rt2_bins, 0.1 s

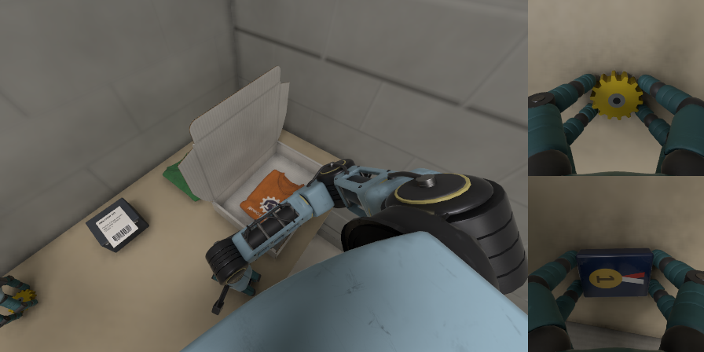R 239 -36 15, 0 0 -100, 82 58 0, 70, tips 18 -44 131, 19 42 131, -19 42 131, -19 -44 132. L 527 481 15, 0 0 -100, 96 30 0, 42, tips 18 30 130, 19 -28 131, -19 -28 131, -19 30 131. Base. Head -34 54. Camera 114 -39 670, 48 -33 -81, -56 -83 0

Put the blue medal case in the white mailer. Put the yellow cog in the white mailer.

0 128 128 128 128 128 128 128 128 128 128 128 128 128 128 128 128 128 128 128 128 128 128 128 128 128 199 128 128 128 128 128 128 128 128 128 128 128 128 128 128 128 128 128
